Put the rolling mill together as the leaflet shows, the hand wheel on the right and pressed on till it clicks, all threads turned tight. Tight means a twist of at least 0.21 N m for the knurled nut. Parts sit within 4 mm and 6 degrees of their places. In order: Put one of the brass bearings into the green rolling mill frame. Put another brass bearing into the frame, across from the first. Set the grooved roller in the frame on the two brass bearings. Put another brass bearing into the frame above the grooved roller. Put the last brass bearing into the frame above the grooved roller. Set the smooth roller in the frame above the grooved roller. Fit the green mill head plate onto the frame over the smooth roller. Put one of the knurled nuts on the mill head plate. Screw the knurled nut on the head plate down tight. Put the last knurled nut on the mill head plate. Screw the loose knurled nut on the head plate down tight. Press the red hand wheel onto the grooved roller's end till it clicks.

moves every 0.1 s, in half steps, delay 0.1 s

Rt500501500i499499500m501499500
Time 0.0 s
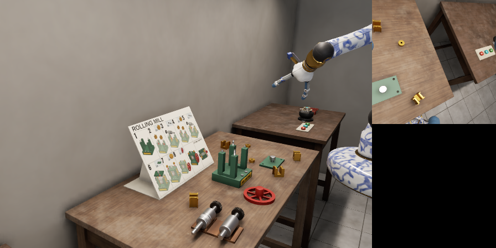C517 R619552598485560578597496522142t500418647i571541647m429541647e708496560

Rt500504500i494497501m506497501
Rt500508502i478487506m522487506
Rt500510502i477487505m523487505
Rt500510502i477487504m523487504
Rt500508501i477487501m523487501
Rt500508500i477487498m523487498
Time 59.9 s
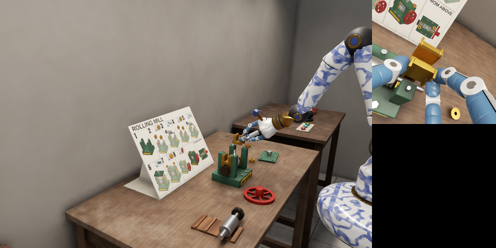C517 R566607567429554546553498585017t500461646i504502647m494502647e640504505

R500522500
R500510500
hold
R502500499
hold
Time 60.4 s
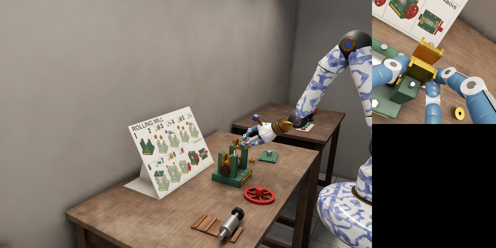C517 R566611568429554546553498584017t500461646i504502647m494502647e638507509

R500502500
R502514499
R502530499500502503500
R500534500
R500530500
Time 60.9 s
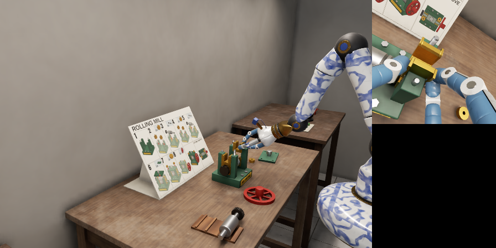C517 R566616567429553546554499584017t500461646i504502647m494502647e636509512

R502524499
R502518499
R500510500
hold
hold
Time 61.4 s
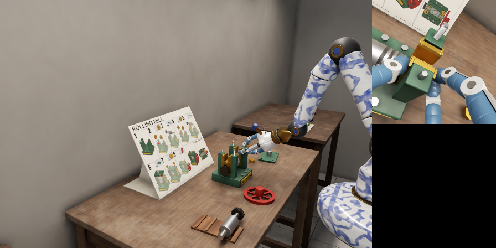C517 R566621567429553547554499584017t500461646i504502647m495502647e633513516

Rt500480500i504503500m497503499
Rt500476500i506504500m495504500
Rt500477500
R499500498t500487499
Rt500501500
Rt500506500
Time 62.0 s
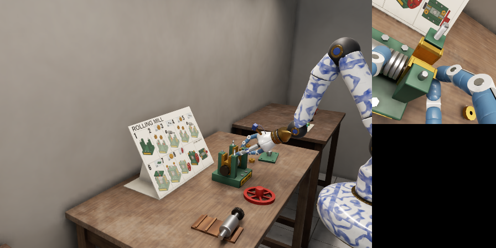C517 R566621567429553547554499584041t500437646i510505647m490505646e633513516

Rt500507501
hold
hold
R503468503
R504436502502500499500
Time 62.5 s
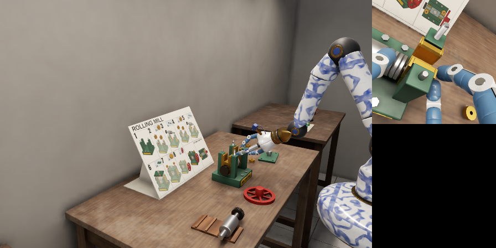C517 R566621567429553547554499584037t500444647i510506647m490505647e633513516

R498416481509494492500
R485416456514486486500
R477428431518478480500
R473446413518474475500
R468468404517470470500
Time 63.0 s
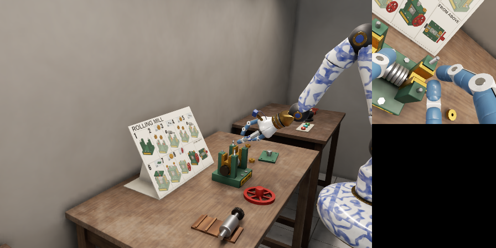C517 R563602559430555545546486588037t500444647i510506647m490505647e641501497

R464486400516466466500
R466500399512464464500
R466512399510464461500
R464522400508462460500
R463528398508458460500
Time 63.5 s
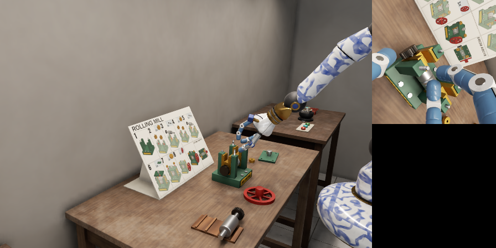C517 R555599533438571533510465593037t500444647i510506647m490505647e644497482

R466534401507458458500
R466538401507458455500
R464540403506458457500
R465538404507456458500
R467538403505456459500
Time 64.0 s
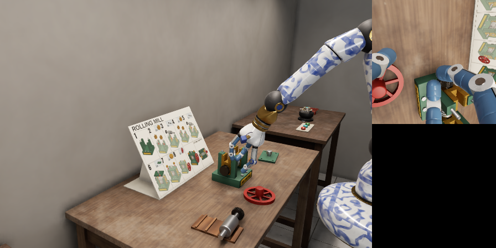C517 R546608506459589519461464584037t500444647i510506647m490505647e633500483

R467538403507458461500
R467540403506460464500
R467538403506462467500
R467538403506464469500
R469538409504466473500
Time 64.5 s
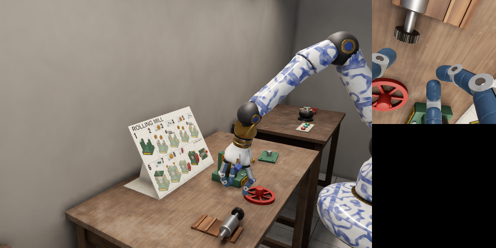C517 R538619480487598515422480559037t500444647i510506647m490505647e611510483

R477540428503476482500
R485536453501486489500
R492522478499492496500
hold
hold
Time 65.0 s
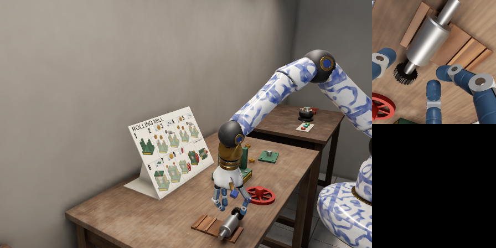C517 R533628464500599516410493542037t500444647i510506647m490505647e596521478

hold
R495520504
R492540506501500502500
R491550505
R494548502
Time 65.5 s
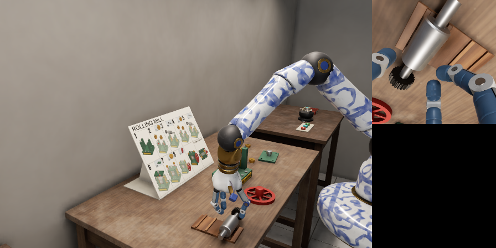C517 R532632465499599516410492542037t500444647i510506647m490505647e595523478

R498542501
R503532500
R504516499
hold
hold
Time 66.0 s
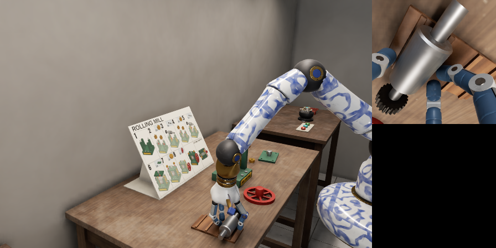C517 R532642465499599517410492542037t500444647i510506647m490505647e591528477

hold
R498500501t500505500i495497500m505498500
R498502501
R500502500t500505500i495497500m505498500
Rt500501500i498499499m502499499
R502500499t500507499i491495493m509495494
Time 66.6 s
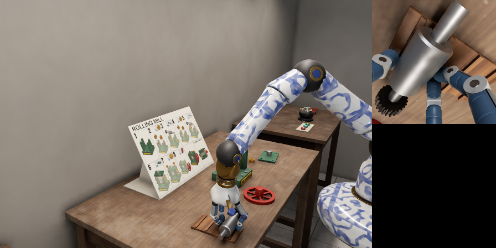C517 R532642465499599517410492542029t500447647i507503648m493504647e590528477

Rt500517498i481490485m519489486
Rt500527495i472485476m527485476
Rt500527494i472485475m528486475
Rt500528493i470485475m529485475
Ri470485475
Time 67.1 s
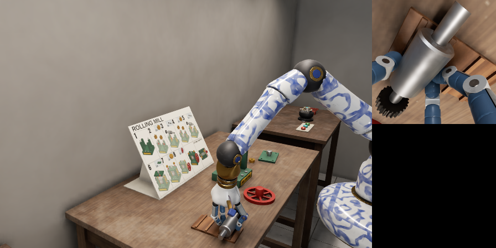C517 R532643465499599517410492542023t500451646i505501645m495501645e590528477

R500494500
R500474500
R502452506500504500500i470484474
R511438535498524507500
R520432566497550515500
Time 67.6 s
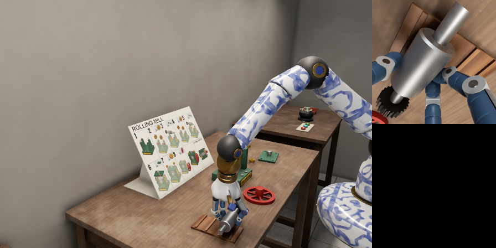C517 R532637466498599517411491545023t500452646i505502646m495501645e592526477

R527434589495570519500m529485475
R529440592492582522500
R529446592489592524500
R528446591489596524500
R527448589486598524500
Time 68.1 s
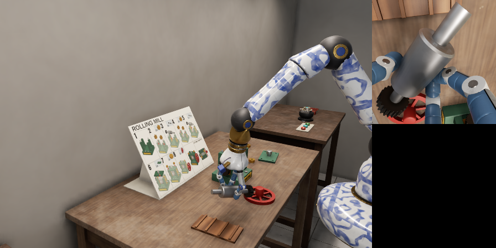C517 R539622489488598515466482592023t500452646i505502646m495501646e609511482

R527450587483598527500
R527450584480598526500
R526450582477598526500
R525452581475596526500
R526452585473596527500
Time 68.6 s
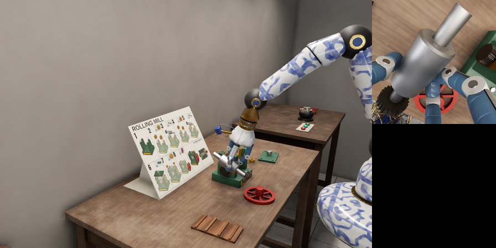C517 R545610512476596514555501583023t500452646i505502646m495501646e623504483

R527454587470596527500
R528460591468594527500e532492520
R530466597466592525500m530484474e526498528
R531474601465588524500
R531492601465582524500
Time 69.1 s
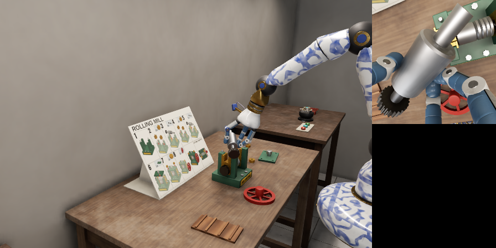C517 R553601536465593512594534507023t500453646i505503646m495502646e631501488

R530512597470570520500
R523530572479548515500
R515536540488528510500
R506524513495512504500
hold
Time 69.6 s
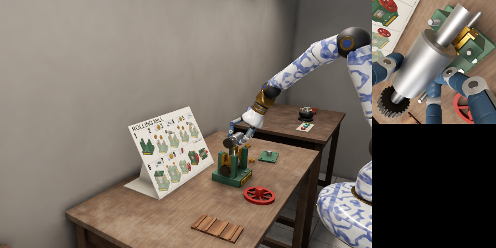C517 R558608555458590511579542456022t500454646i505503646m495503646e630505498

hold
hold
R502494499503500503500
hold
R497500490503500503500
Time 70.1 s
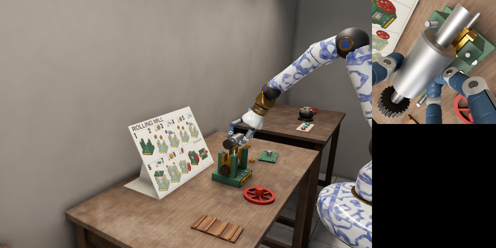C517 R558608555458590511579542456022t500454646i505503646m495503646e629505499

R487514475504498505500
R484524471
R493526485
R500520497
R503516500501500502500
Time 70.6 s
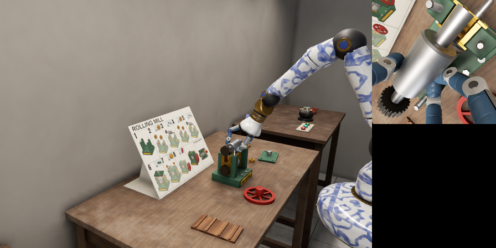C517 R555614551457589513579544457022t500454646i505503646m495503646e628506499

R502514499
R502514499
R503510500
hold
hold
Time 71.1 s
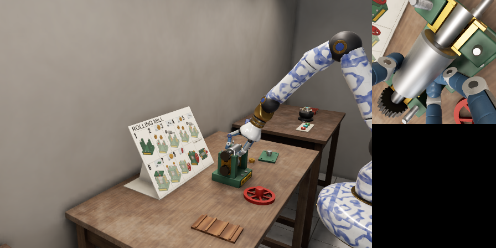C517 R555619551457589513579544457022t500454646i505503647m495503646e626508502

hold
hold
R500506500
R500518500
R500524500500498500500
R502520499t500525494
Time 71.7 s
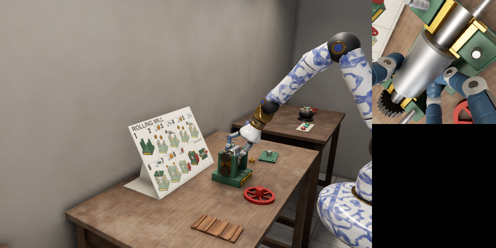C517 R555622551457589513579544457022t500454646i505503647m495503646e625509504

R502508499
R502498499
R502496499
hold
R500500500500500500500t500501500i486491490m513492491
Rt500481499i502501500m498501500
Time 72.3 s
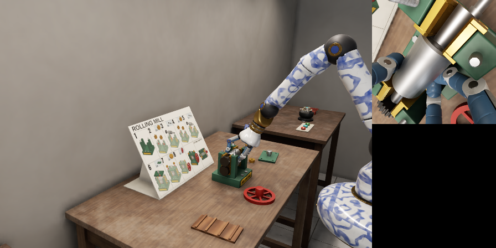C517 R555625551457589512579544458022t500454646i505503646m495503646e624510506

Rt500475498
Rt500475497
R500500500t500498500
Rt500511502i500498500
Rt500515502i500497499
